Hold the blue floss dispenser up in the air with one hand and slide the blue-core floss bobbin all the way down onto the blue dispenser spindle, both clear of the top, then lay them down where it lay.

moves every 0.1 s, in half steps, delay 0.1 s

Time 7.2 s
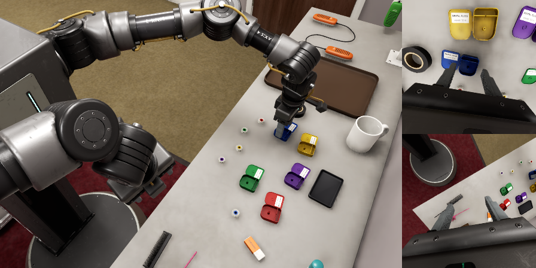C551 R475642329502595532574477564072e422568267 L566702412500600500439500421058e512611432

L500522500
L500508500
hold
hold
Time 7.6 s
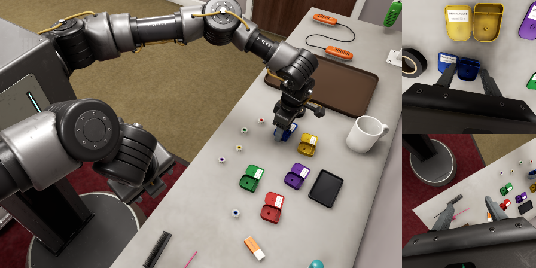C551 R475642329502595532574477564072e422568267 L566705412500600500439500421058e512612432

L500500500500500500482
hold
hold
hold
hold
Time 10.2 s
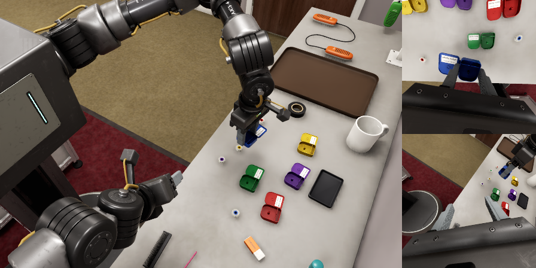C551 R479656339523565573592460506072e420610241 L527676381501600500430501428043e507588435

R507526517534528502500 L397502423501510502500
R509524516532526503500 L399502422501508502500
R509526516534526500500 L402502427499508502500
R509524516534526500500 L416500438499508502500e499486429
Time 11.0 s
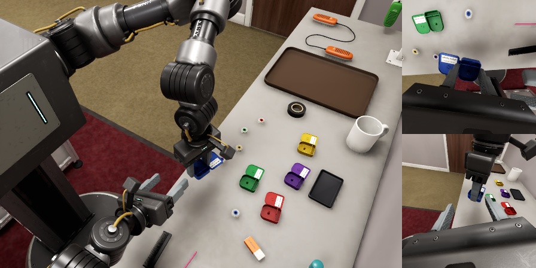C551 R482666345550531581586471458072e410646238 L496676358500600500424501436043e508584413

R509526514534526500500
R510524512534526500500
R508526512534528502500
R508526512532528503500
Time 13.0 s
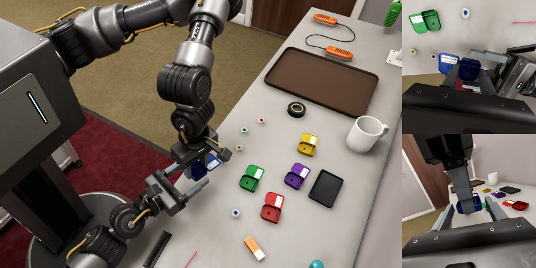C551 R497676360576500565565500424072e406681264 L496676358500600500423500436043e508584413

hold
R500500500502500499475
hold
hold
hold
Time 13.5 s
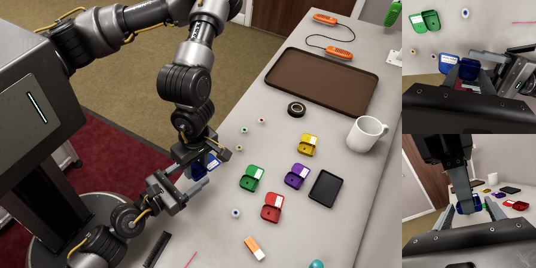C551 R497676360576499565565500424055e406681264 L496676358500600500423500436043e508584413

hold
hold
R500500500500500500493
hold
R500500500500500500504
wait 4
L500500500500500500513
hold
hold
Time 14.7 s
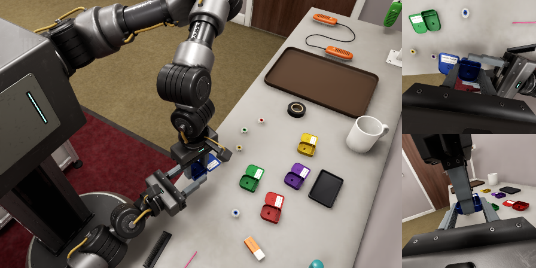C551 R497676360576499565565500424051e406681264 L496676358500600500423500436054e508584413

hold
L500490500
L498470501
L503460497
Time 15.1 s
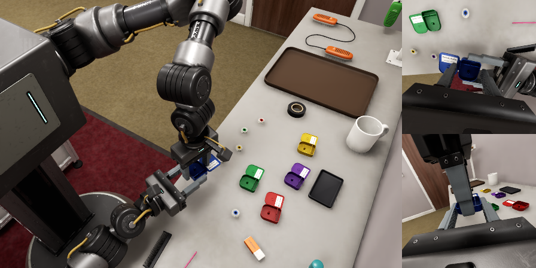C551 R497676360576499565565500424051e406681264 L496674358500600500423500436056e507583414

R498498501 L512466492
L535482477
L565494459
L587504444
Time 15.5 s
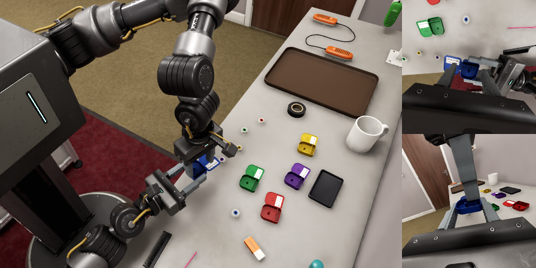C551 R497676360576499565565500424051e406681264 L501669354500600500423500436056e507581412

L596514439e501514441
L587532444e502524439
L574556454e505538442
L553580467499500498478
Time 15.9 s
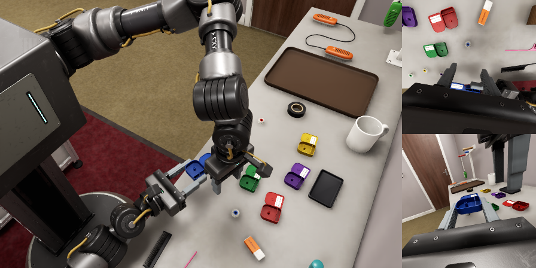C551 R497676360576499565565500424051e406681264 L518675344499600500423500436056e507585401

L532592482
L514590491
L503580497
L500564500
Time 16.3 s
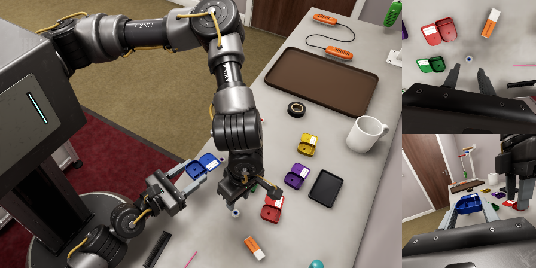C551 R497676360576499565565500424051e406681264 L522691341500600500424500436034e509597395

L498546501
L498528501
hold
L500502500
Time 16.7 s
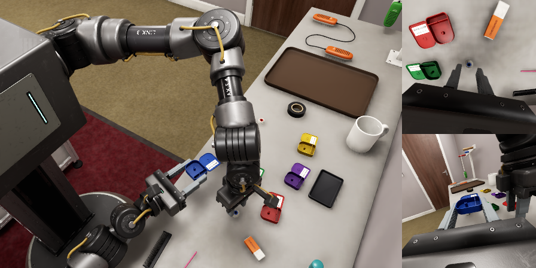C551 R497676360576499565565500424051e406681264 L522698341500600500423500436034e510601395

hold
L500500500
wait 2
L499504498
L501512498
L501524498
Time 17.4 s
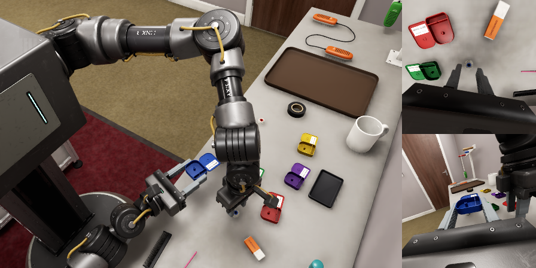C551 R497676360576499565565500424051e406681264 L522698341500600500424500436034e510602394

L499532498
L499530498
L500522500
hold
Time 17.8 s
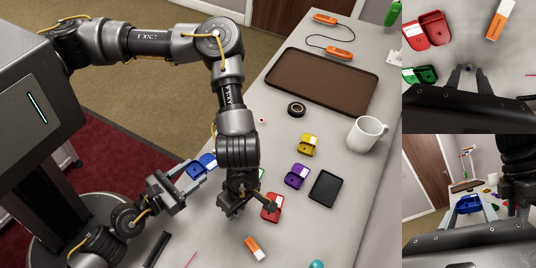C551 R497676360576499565565500424051e406681264 L522704341500600500423500436034e510605393

hold
L500500500
L500500500500500500484
hold
hold
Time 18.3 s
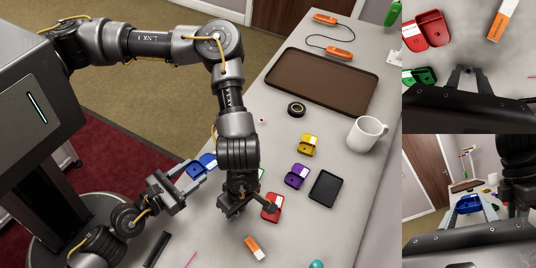C551 R497676360576499565565500424051e406681264 L523705341500600500423500436026e511606393

hold
hold
L500500500500500500496
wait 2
L498492501
L498478501
L500448500
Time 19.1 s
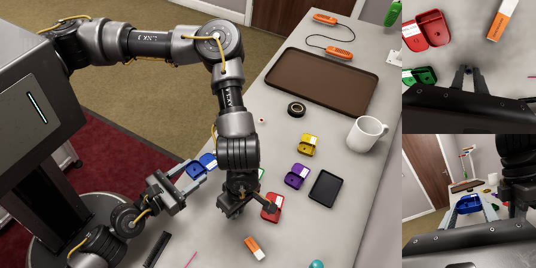C551 R497676360576499565565500424051e406681264 L522703341500600500423500436021e510605394

L500422500e492444509
L500402500
L498396501
L494392502
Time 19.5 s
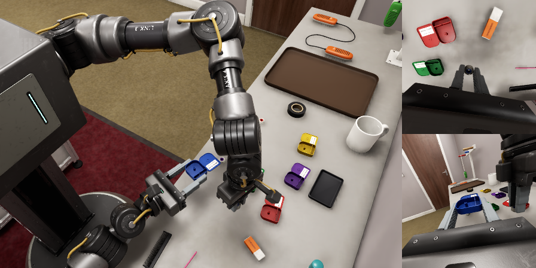C551 R497676360576499565565500424051e406681264 L523687341501600500423500436021e509593396

L487396506
L463404524
L437420540e482432551
L413446558e482436564
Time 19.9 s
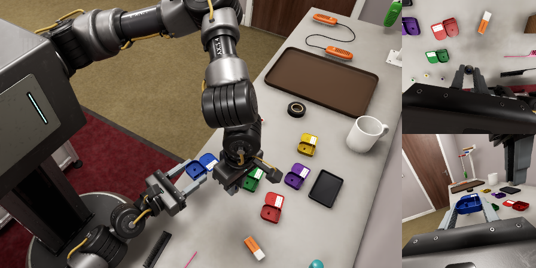C551 R497676360576499565565501424051e406681264 L516668345501600500424500436021e506581403

L402474564e488458562
L404494561e494480556
L418500552e497490545
L442502537e499494530
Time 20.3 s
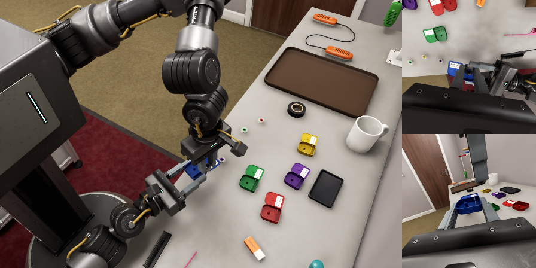C551 R497676360576499565565500424051e406681264 L499665356501600500423501436021e504575414

L463500524e499496517
L482502510
hold
L498502501
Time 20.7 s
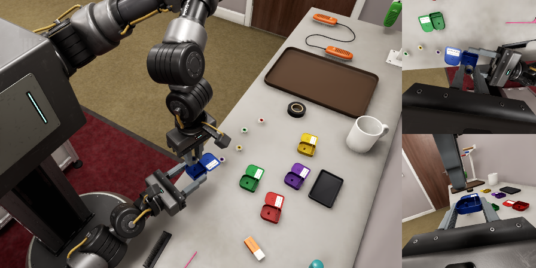C551 R497676360576499565565500424051e406681264 L494665359500600500423500436021e504574416

hold
hold
hold
hold
L502506499
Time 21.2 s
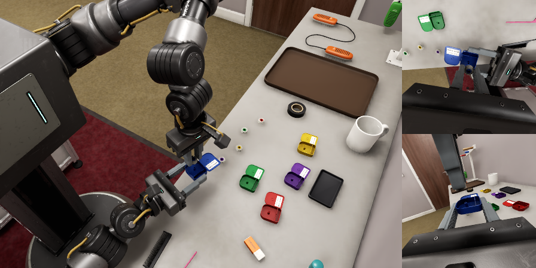C551 R497676360576499565565500424051e406681264 L494665359500600500423500436021e504574416

L502514501
L502528501
L501536502
L500534500
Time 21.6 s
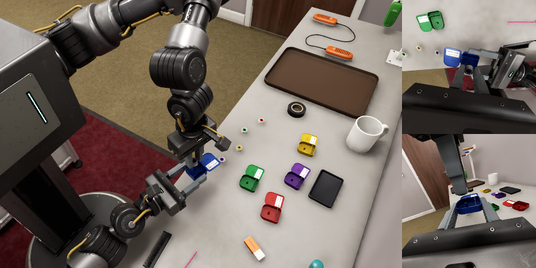C551 R497676360576499565565500424051e406681264 L495669359500600500423500436021e505577415

L500524500
L499516498
L498512501
hold
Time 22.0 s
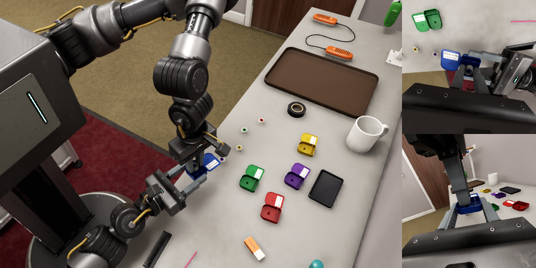C551 R497676360576499565565500424051e406681264 L494673359500600500423500436021e506580414

L500502500
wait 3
L500500500500500500510
L500500500500500500505
hold
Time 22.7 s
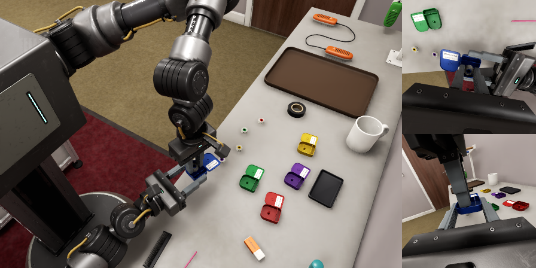C551 R497676360576499565565500424051e406681264 L495674359500600500423500436021e506580414

hold
L500500500500500500482
hold
hold
